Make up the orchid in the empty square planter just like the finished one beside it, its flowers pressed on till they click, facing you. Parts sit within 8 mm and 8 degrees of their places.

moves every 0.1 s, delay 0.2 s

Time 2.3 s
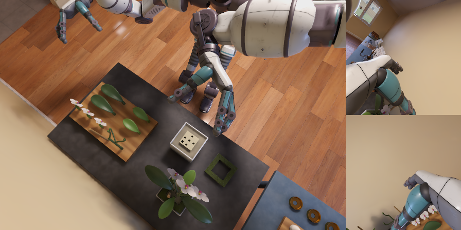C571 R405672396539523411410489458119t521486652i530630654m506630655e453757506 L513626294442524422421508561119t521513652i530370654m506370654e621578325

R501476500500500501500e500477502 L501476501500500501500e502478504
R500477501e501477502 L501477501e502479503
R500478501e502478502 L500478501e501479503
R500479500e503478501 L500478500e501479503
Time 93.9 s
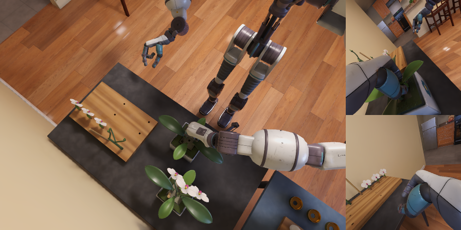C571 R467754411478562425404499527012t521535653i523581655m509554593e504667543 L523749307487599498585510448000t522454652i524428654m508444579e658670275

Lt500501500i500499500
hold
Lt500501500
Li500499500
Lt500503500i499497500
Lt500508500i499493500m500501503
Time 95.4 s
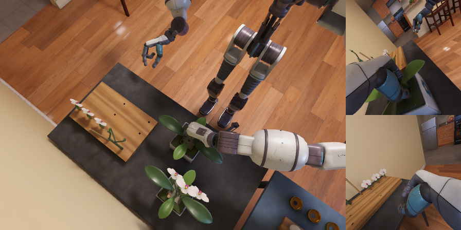C571 R467754411478562425404499527012t521535653i523581655m509554593e504667543 L523749307487599498585510448012t522465654i523419655m509446591e658670274

L501467502502497498500m500500501e502483494
L497465504505493496500e498485494
L487469507507489496500e489491495
L477476509509486495500e480497497
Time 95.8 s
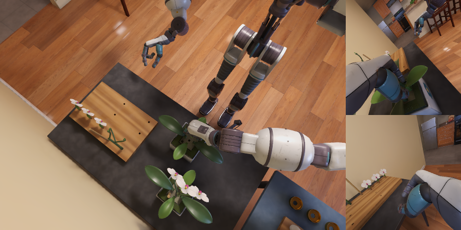C571 R467754411478562425404499527012t521535653i523581655m509554593e504667543 L524738307489599499586509450012t522465654i523419655m509446593e659664272

L471480509510485495500e475500498
L470482506509485496500
L470488502509485497500
L470491499510484497500
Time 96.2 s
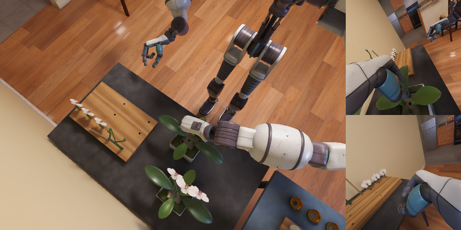C571 R467754411478562425404499527012t521535653i523581655m509554593e504667543 L514728311495599511595508471012t522465654i523419655m509446593e649663271

L470495497510484498500
L470497495510485499500
L471499494510485499500
L471500492510485500500
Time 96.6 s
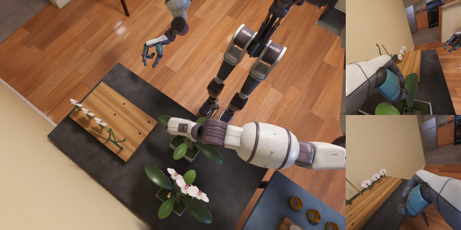C571 R467754411478563425404499527012t521535653i523581655m509554593e504667543 L501724311496597525600506495012t522465654i523419655m509446593e639666273

L472501492509485501500e485509505
L473502491509484501500e487509506
L474502490510484502500e488512507
L474504490510485503500
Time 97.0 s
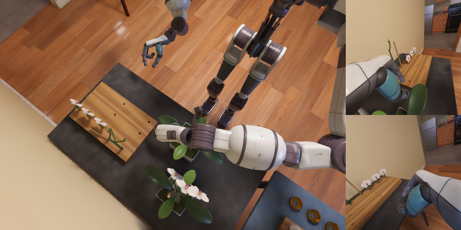C571 R467754411478563425404499527012t521535653i523581655m509554593e504667543 L488724309489592538598504518012t522465654i523419655m509446593e632670275

L475506490509485503500
L475505489509484504500
L475505488509484504500
L475507488509485505500
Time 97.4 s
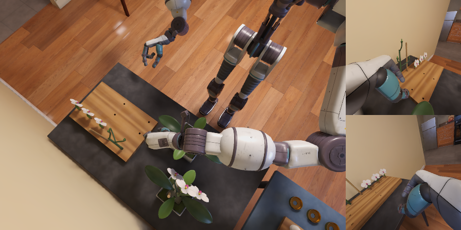C571 R467754411478562425404499527012t521535653i523581655m509554593e504667543 L476725304477585548591502540012t522465654i523419655m509446593e627677279

L474507487508485506500
L475509486508484506500e489522516
L474508486508484506500
L473508486507484507500
